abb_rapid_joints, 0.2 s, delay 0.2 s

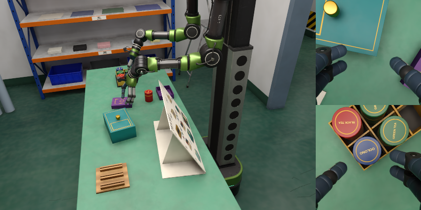R joints 25 -10 99 39 -71 82, 461 -336 126, 26 -19 -95, -51 -86 3, 56, tips 0 -37 146, 12 36 146, -12 36 146. L joints -12 -1 91 31 -56 101, 545 99 139, 36 11 -93, 29 -96 0, 57, tips 0 38 146, 12 -36 146, -12 -36 146. Torso joints 819. Base. Camera 592 1314 867, -15 -82 -54, -98 21 -5
T_ROB_R: MoveAbsJ [25.1,-10.0,98.8,38.9,-71.0,81.5], vmax, fine, tool0;
T_ROB_R: g_MoveTo 56.2;
T_ROB_R: Set_thumb [0.0,-37.4,145.7];
T_ROB_R: Set_index [11.5,35.8,146.5];
T_ROB_R: Set_middle [-11.5,36.0,146.3];
T_ROB_L: MoveAbsJ [-12.2,-1.3,91.2,30.5,-55.6,101.5], vmax, fine, tool0;
T_ROB_L: g_MoveTo 56.5;
T_ROB_L: Set_thumb [0.0,37.6,145.8];
T_ROB_L: Set_index [11.5,-36.1,146.5];
T_ROB_L: Set_middle [-11.5,-36.1,146.3];
Set_torso [818.9];
Set_base [0.0,0.0,0.0];

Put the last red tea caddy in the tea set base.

T_ROB_R: MoveAbsJ [8.3,-17.0,105.3,41.3,-78.4,71.0], vmax, fine, tool0;
T_ROB_R: g_MoveTo 56.4;
T_ROB_R: Set_thumb [0.0,-37.4,145.8];
T_ROB_R: Set_index [11.5,35.6,146.5];
T_ROB_R: Set_middle [-11.5,35.8,146.4];
T_ROB_L: MoveAbsJ [-12.2,-1.3,91.1,30.6,-55.6,101.4], vmax, fine, tool0;
T_ROB_L: g_MoveTo 56.7;
T_ROB_L: Set_index [11.5,-36.4,146.5];
T_ROB_L: Set_middle [-11.5,-36.0,146.4];
Set_base [0.0,-0.1,0.0];
